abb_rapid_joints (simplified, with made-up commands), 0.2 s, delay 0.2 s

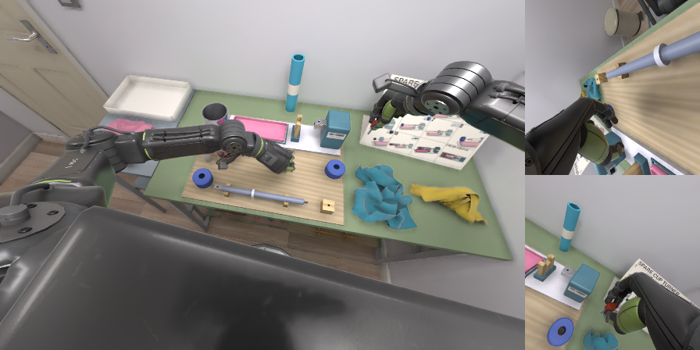R joints 87 52 -90 109 55 -68 66, 533 -199 994, 1 5 -100, 100 -2 1, 8, tips 15 36 123, 24 58 124, 5 59 124, -10 43 56, -22 41 51. L joints 49 43 -75 113 59 -41 -80, 445 37 866, 73 -24 -63, 52 81 28, 34, tips 15 -22 124, 23 -71 125, 6 -71 125, -10 -40 66, -22 -39 60. Torso joints 450. Base. Head 14 62. Camera 86 15 1400, 46 12 -88, 25 -97 0
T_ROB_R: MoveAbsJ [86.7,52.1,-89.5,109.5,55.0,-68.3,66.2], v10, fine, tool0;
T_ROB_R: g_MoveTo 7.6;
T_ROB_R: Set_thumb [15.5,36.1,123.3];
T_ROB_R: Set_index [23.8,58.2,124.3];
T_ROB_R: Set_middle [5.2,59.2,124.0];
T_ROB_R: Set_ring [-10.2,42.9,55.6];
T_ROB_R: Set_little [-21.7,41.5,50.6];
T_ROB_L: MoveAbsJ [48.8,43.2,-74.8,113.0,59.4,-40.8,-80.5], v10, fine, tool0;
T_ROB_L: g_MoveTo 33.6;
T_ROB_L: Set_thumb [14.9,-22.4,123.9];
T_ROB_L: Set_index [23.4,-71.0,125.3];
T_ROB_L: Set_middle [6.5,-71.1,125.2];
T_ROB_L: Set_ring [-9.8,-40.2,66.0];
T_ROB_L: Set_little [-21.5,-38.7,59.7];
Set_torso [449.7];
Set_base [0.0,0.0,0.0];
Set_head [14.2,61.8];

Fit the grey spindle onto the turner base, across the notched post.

T_ROB_R: g_MoveTo 0.0;
T_ROB_R: Set_thumb [15.8,52.0,117.3];
T_ROB_R: Set_index [21.8,49.2,121.3];
T_ROB_R: Set_middle [6.2,51.2,121.0];
T_ROB_R: Set_ring [-10.4,43.2,55.2];
T_ROB_R: Set_little [-21.3,41.4,50.7];
T_ROB_L: MoveAbsJ [56.0,41.9,-79.8,116.8,65.7,-56.0,-85.3], v150, fine, tool0;
T_ROB_L: Set_thumb [15.0,-22.3,123.9];
T_ROB_L: Set_middle [6.4,-71.1,125.2];
T_ROB_L: Set_ring [-9.9,-40.3,65.8];
T_ROB_L: Set_little [-21.3,-38.6,59.7];
Set_base [0.1,0.0,0.0];
Set_head [14.2,61.6];
